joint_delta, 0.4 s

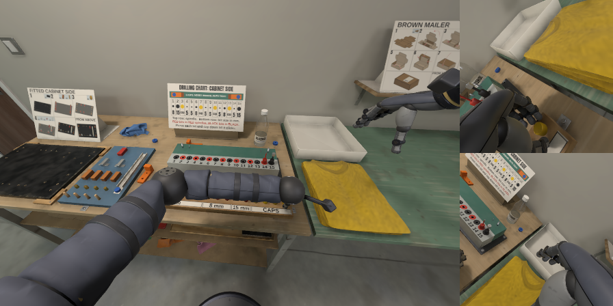R joints 1 113 13 108 108 -59 13, 480 -400 337, 0 0 -100, 98 17 0, 96, tips 15 -12 123, 21 106 124, 4 106 125, -13 107 122, -28 104 102. L joints 71 -9 -93 84 37 -75 72, 456 -219 46, 0 0 -100, -89 46 0, 28, tips 15 -25 124, 21 -68 125, 4 -68 125, -13 -69 122, -27 -71 110. Torso joints 660. Base. Camera 134 -1 579, 75 0 -66, -1 -100 0

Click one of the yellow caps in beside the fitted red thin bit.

Rt500500500 L500500501496501502498494t500497500i500504500m500504500r500506500l500504500 B500500500
